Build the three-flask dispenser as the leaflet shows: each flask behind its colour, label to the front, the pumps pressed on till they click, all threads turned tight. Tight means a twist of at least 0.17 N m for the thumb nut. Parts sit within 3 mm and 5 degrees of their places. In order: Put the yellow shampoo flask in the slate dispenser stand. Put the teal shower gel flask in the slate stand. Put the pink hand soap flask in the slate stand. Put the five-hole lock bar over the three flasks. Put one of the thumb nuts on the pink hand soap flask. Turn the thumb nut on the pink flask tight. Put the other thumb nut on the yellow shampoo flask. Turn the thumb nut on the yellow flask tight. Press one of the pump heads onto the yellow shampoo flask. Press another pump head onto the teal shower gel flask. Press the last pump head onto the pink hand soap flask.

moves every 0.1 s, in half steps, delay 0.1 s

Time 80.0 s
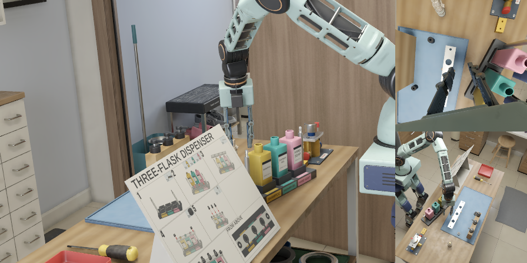C515 R523636715503599515599499490042e548521632

R415544462480554509500
R438532474486540508500
R462518483490526506500
R482506492494512506500
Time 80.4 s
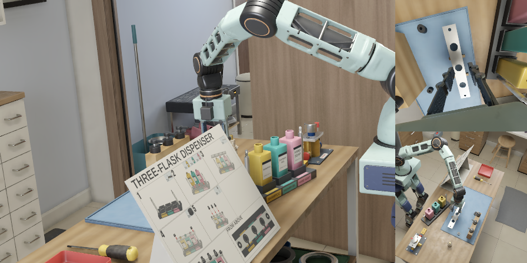C515 R507644707502600501590499456042e539535635

R496502500
hold
hold
hold
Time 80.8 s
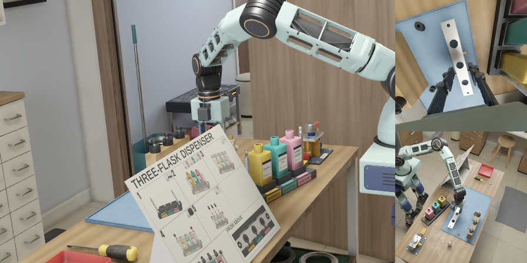C515 R505645707500600500588500453042e539535636

R501500502500502500500e512482516
Re528464535
Re533460541
Re533466541
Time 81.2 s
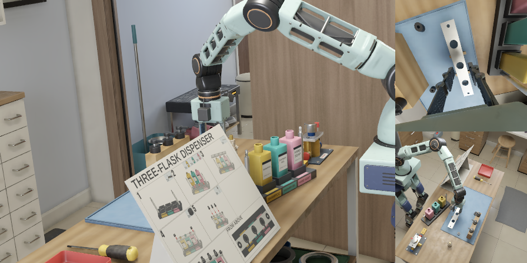C515 R506645707500600500588500452042e542532640

Re534470542
Re534474542
Re532478542
R498498501e532482542
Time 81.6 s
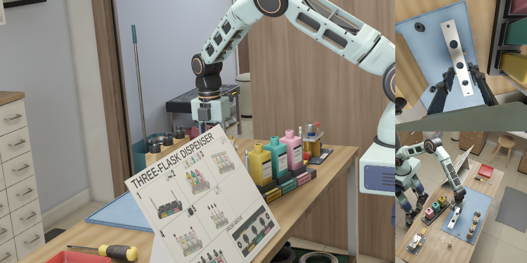C515 R506645707500600500588499453042e549525649

Re534484542
R499500503501500502500e534488542
R501500502e530490538
Re519494524
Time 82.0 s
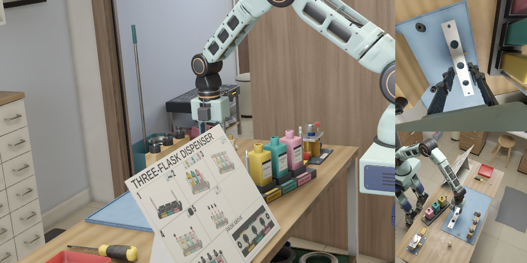C515 R506645707500600500588500453042e556522659

hold
hold
hold
R499508498500500500522
R495518496
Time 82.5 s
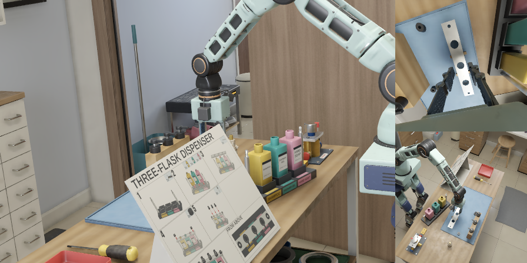C515 R506644707500600500588500453042e558521662

R492532495498500501500
R492542495
R496546498
R498540497
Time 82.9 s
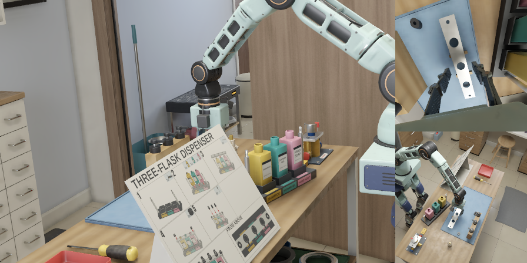C515 R504651706500600499588500453064e556525663

R499530498
R500520500
R500510500
hold
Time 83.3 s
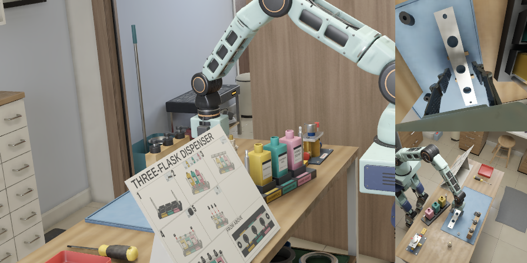C515 R504658706500600499588500453064e553529664

hold
R500500500500500500460
R500500500500500500460
R500500500500500500460
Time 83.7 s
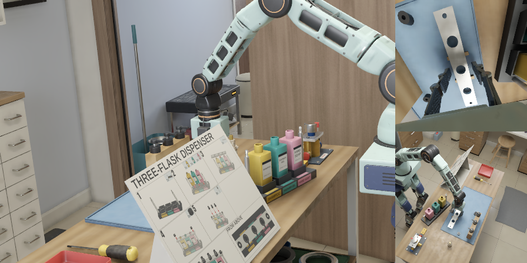C515 R504658706500600499588500453058e553529664

R500500500500500500460
R500500500500498500460
R500500500500498500490
R500498500500500500490
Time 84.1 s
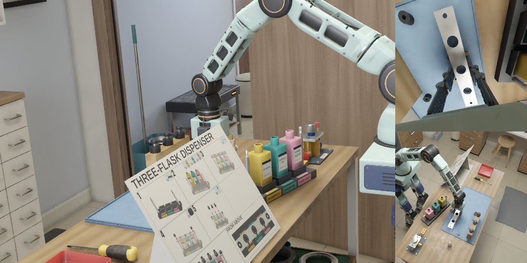C515 R504658706499600499588500453041e553529664

R500492500500500500490
R502482499
R512462497500502500500
R526442494500506500500
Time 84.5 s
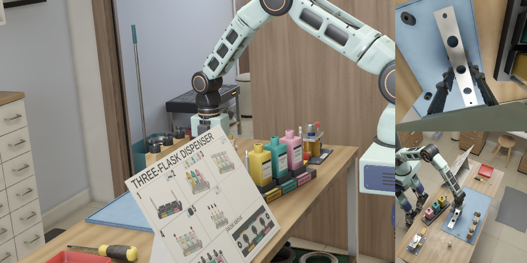C515 R504656706499600500588500453041e554528664

R547420489500508500500
R564408483499510498500
R574400479499512498500
R577400480498512497500
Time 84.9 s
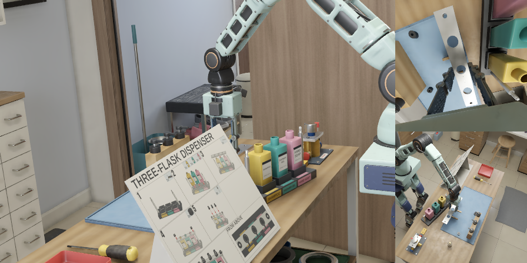C515 R516638703499600500585501447041e564514658

R579400481498512497500
R581408480499514498500
R589428478499514498500
R596454473498512497500
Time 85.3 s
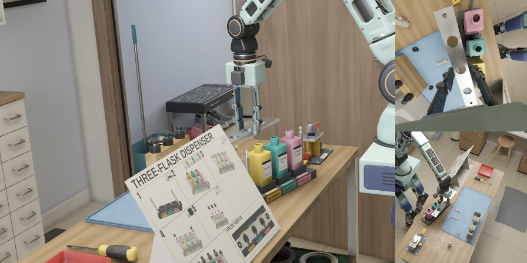C515 R533618698499600500579501439041e581498648

R595488476500512496500
R591512476501510497500
R568518481499506498500
R542512489499504498500
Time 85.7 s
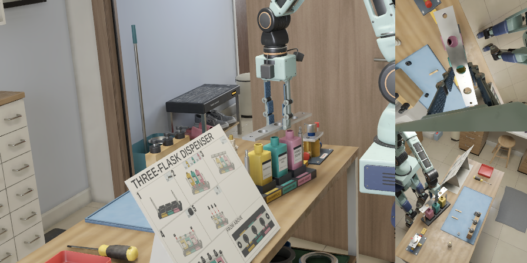C515 R551616693500600500575500434041e596491640

R519506496
R506502499499502498500
hold
hold
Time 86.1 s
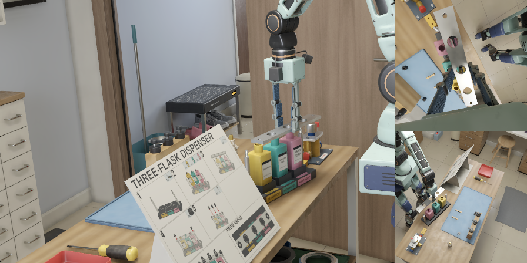C515 R557618692500600499573499432041e598491639

R491502505
R483506510
R475510517
R468510521501500502500
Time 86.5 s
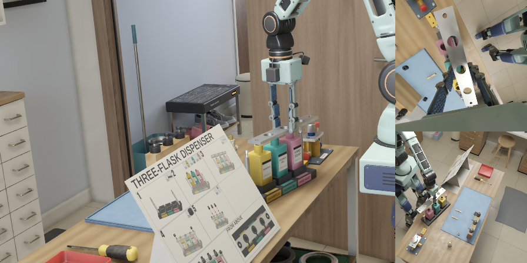C515 R555619693501600499573499432041e596491641

R470514520
R475516517
R485514509
R495510503
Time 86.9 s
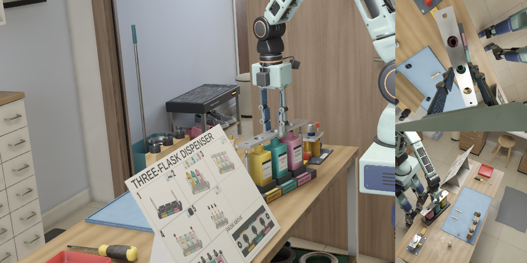C515 R549622697500600499573499432041e589494645

hold
hold
hold
R501500497
R501502497
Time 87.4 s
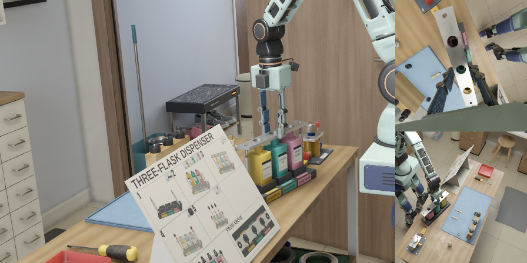C515 R548623698500600500573500432041e588495646

R502506499
R502510499498500501500
R500512500
R500514500
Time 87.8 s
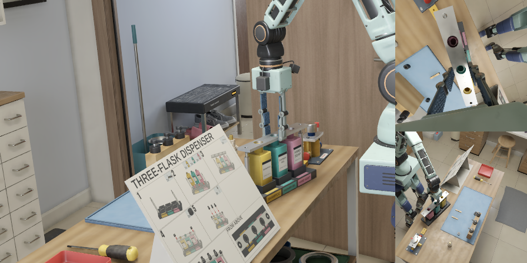C515 R549625697500600499573500432041e588495646

R500516500
R500516500
R500514500
R500508500
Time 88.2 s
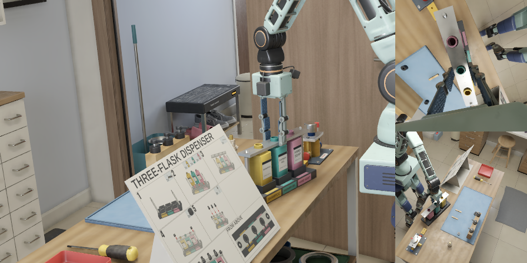C515 R549629697500600499573499432041e586496648

R499504498
hold
hold
R500504500500500500515
hold
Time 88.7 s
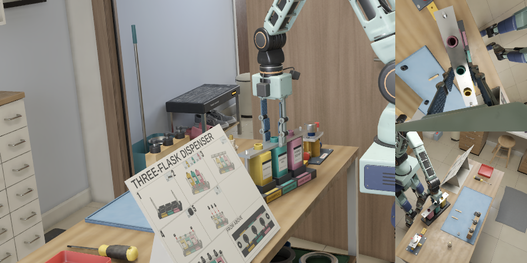C515 R549629697500600499573500432041e585497648

hold
hold
hold
hold
